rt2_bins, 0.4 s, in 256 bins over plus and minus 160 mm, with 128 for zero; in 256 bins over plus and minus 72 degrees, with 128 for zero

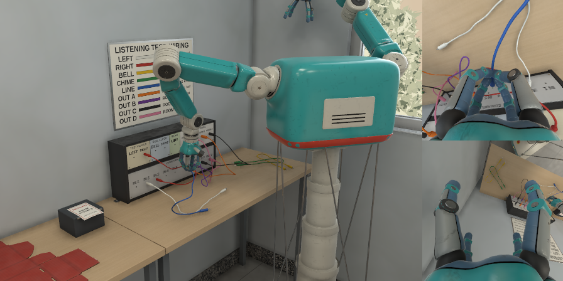R 480 -90 1488, 14 10 -98, -17 98 7, 126, tips 0 -73 123, 72 0 123, 0 72 123, -72 0 123. L 209 487 901, 14 3 -99, -87 48 -11, 5, tips 0 7 121, 8 0 122, 0 -12 124, -12 0 124. Base. Camera -1316 776 1485, 93 -23 -29, -24 -97 -1

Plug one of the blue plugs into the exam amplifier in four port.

0 128 128 128 128 128 128 0 128 128 128 128 128 128 128 128 128 128 128 128 190 155 125 128 129 157 255 128 128 128 128 128 128 128 128 128 128 128 128 128 128 128
